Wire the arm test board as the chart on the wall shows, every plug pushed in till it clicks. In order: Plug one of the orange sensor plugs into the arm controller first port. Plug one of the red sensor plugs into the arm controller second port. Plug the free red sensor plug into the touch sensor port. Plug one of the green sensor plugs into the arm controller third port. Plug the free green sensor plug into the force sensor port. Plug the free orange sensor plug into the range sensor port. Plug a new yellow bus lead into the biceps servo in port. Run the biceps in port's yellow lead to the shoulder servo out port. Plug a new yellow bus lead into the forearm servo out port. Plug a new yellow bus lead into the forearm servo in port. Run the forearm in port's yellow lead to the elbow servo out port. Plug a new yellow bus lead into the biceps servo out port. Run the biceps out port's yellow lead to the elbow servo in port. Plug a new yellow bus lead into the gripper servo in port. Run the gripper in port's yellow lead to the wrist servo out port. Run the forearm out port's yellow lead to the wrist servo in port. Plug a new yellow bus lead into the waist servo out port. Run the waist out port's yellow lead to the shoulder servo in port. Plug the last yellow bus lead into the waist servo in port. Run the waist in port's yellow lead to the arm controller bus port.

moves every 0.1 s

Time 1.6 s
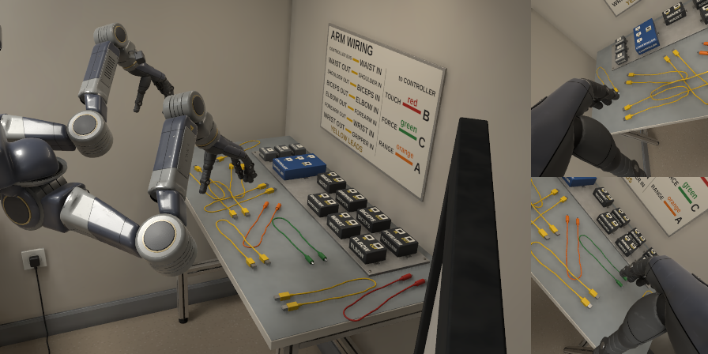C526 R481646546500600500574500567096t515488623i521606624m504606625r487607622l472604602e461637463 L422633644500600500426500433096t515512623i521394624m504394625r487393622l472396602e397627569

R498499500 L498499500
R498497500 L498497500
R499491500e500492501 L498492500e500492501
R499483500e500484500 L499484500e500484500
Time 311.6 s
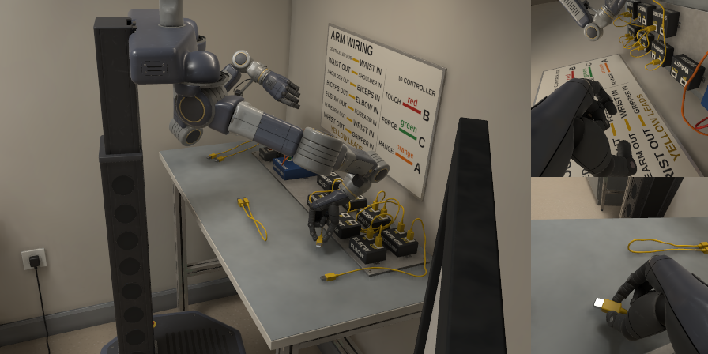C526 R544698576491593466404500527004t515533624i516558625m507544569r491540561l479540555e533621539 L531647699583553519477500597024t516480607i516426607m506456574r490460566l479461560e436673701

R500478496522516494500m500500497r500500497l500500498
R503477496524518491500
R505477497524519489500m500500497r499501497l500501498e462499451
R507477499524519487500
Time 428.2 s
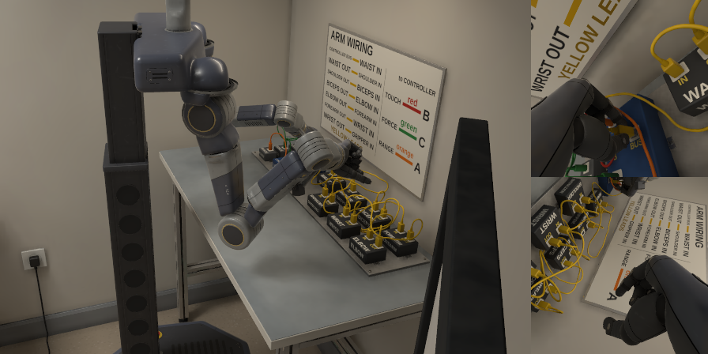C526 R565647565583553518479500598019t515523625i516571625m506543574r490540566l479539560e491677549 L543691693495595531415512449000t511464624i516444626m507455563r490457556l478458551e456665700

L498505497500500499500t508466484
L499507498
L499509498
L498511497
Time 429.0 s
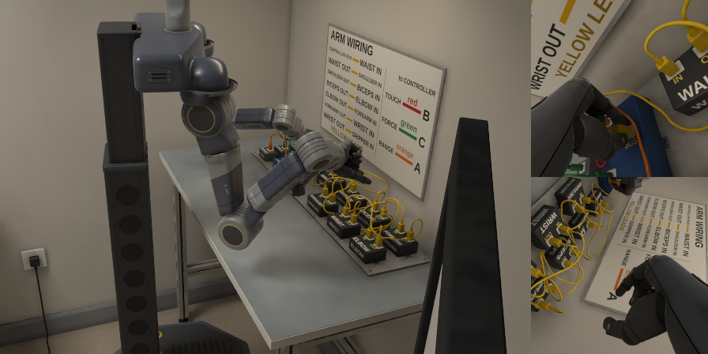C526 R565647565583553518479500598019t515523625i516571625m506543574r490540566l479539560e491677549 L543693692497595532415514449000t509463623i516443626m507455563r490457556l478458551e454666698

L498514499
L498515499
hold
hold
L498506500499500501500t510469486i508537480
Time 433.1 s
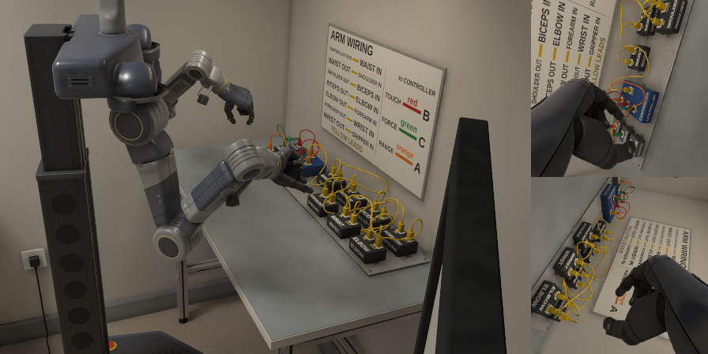C526 R529647550583553518479500598019t515523625i516571625m506543574r490540566l479539560e455677534 L485652670506589545401500512019t515477624i515430625m507457574r490460566l478461560e416651699

hold
hold
hold
hold
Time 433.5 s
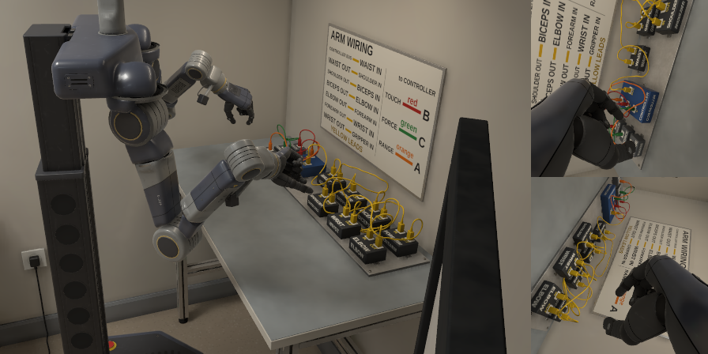C526 R529647550583553518479500598019t515523625i516571625m506543574r490540566l479539560e454677534 L485653670505589545401500512019t515477624i515430625m507457574r490460566l478461560e416651699

hold
hold
hold
hold
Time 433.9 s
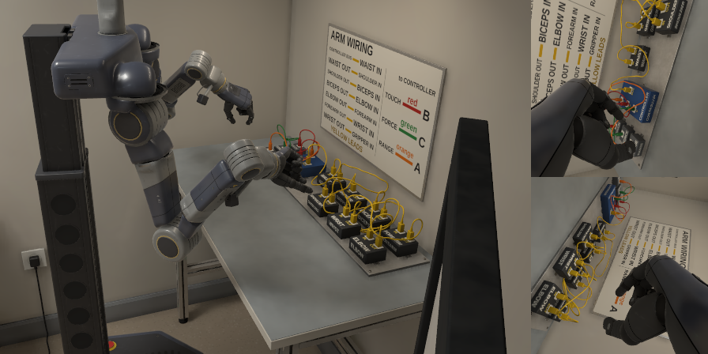C526 R529647550583553518479500598019t515523625i516571625m506543574r490540566l479539560e454677534 L484652670506589545401500512019t515477624i515430625m507457574r490460566l478461560e416651699

hold
hold
hold
hold
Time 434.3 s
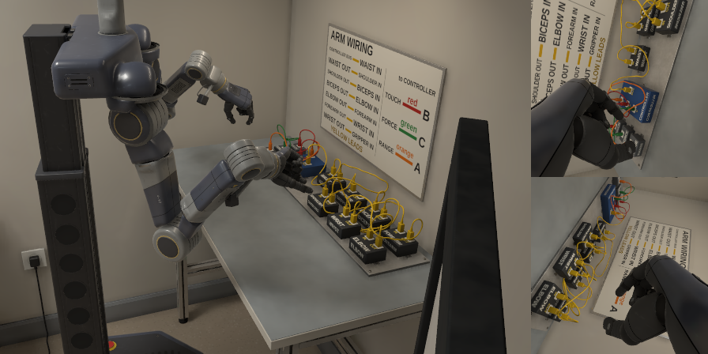C526 R529647550583553518479500598019t515523625i516571625m506543574r490540566l479539560e454677534 L485652670506589545401500512019t515477624i515430625m507457574r490460566l478461560e416651699

hold
hold
hold
hold
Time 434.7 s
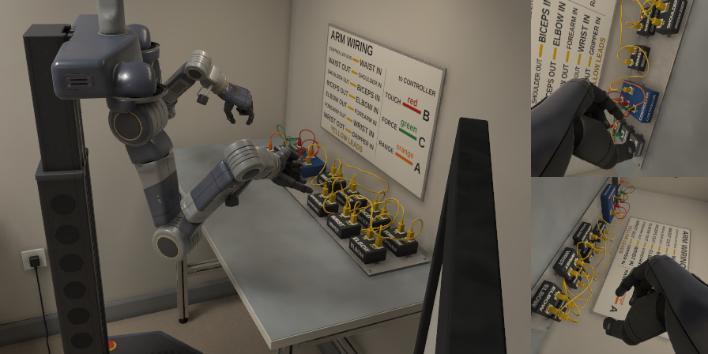C526 R529647550583553518479500598019t515523625i516571625m506543574r490540566l479539560e454677534 L485652670506589545401500512019t515477624i515430625m507457574r490460566l478461560e416651699

done
